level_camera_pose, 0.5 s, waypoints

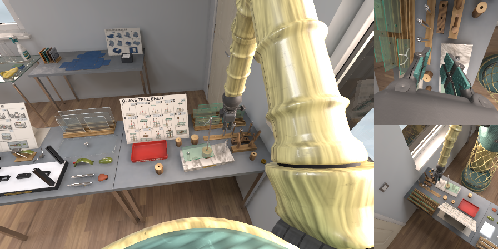R 227 679 687, 10 96 25, -5 26 -97, 34. Base. Head -23 45. Camera 894, 0 70 71, 100 0 0
R557670422510596525495526403034 B500500500 E500500

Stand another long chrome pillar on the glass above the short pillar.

R564683445500600501512501401037 E501500
